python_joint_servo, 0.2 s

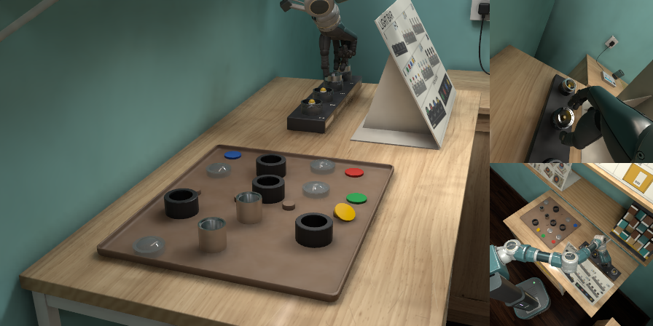R joints 85 134 -112 69 68 -82 118, -182 -731 93, 0 0 -100, -100 -4 0, 53, tips 15 13 124, 24 81 125, 6 82 125, -10 41 64, -22 39 58. Torso joints 777. Base. Camera 1167 64 494, -71 -58 -39, -62 78 -3
arm.servo_j([1.480, 2.341, -1.963, 1.197, 1.195, -1.438, 2.060])
arm.gripper.move(0.053)
arm.move_thumb(0.015, 0.013, 0.124)
arm.move_index(0.024, 0.081, 0.125)
arm.move_middle(0.006, 0.082, 0.125)
arm.move_ring(-0.010, 0.041, 0.064)
arm.move_little(-0.022, 0.039, 0.058)
torso.move(0.777)
base.move(0.000, 0.000, 0.000)

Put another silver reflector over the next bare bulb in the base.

arm.servo_j([1.410, 2.362, -1.883, 1.354, 1.175, -1.451, 2.057])
arm.gripper.move(0.052)
arm.move_middle(0.006, 0.081, 0.126)
arm.move_ring(-0.010, 0.041, 0.066)
arm.move_little(-0.022, 0.040, 0.058)
base.move(0.000, 0.000, 0.001)
